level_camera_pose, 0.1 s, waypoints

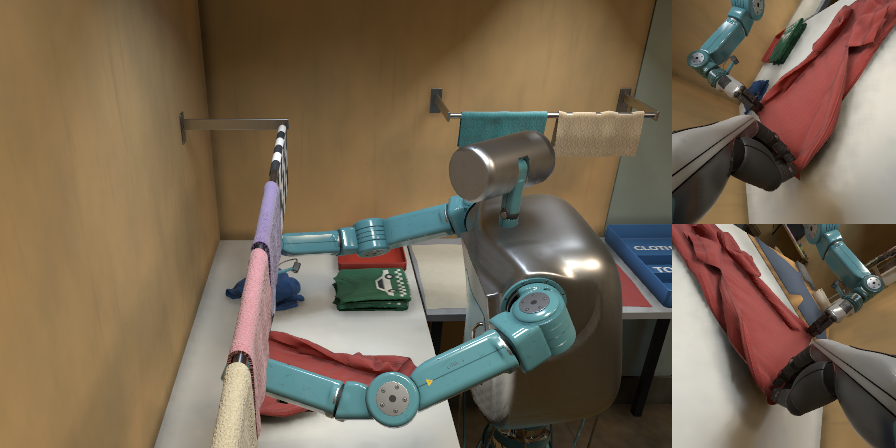R -186 933 1247, -21 98 -3, 11 -1 -99, 0, tips 16 41 123, 21 55 125, 4 54 123. L -185 932 992, -20 98 4, -8 2 -100, 0, tips 16 -43 122, 21 -56 125, 4 -52 123. Base. Camera 986, 0 45 89, 100 0 0
R453733562479598497511499401000t500500500i500500500m500500500 L454733498480598504492502400000t500500500i500500500m500500500 B500500500

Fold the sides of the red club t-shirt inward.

R454733562479598497511499401000t501513495i498489496m500498499 Lt502486495i499512496m500503499
